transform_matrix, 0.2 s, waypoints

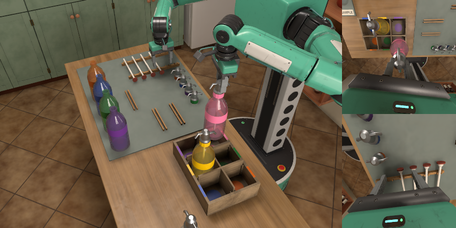R 486 -229 92, -2 -1 -100, 100 -3 -2, 73. L 494 300 350, 0 0 -100, -22 -97 0, 27. Base. Camera 979 984 1055, -28 -64 -71, -91 42 -2
right matrix: 0.034 0.999 -0.018 0.486 0.999 -0.034 -0.008 -0.229 -0.008 -0.018 -1.000 0.092; gripper: 0.073
left matrix: 0.975 -0.222 0.005 0.494 -0.222 -0.975 -0.004 0.300 0.005 0.003 -1.000 0.350; gripper: 0.027
base: 0.000 0.000 0.000

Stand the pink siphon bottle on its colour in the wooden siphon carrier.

right matrix: 0.034 0.999 -0.006 0.486 0.999 -0.034 -0.004 -0.228 -0.004 -0.006 -1.000 0.079; gripper: 0.044
left matrix: 0.970 -0.242 -0.004 0.494 -0.242 -0.970 -0.001 0.301 -0.004 0.002 -1.000 0.340; gripper: 0.000
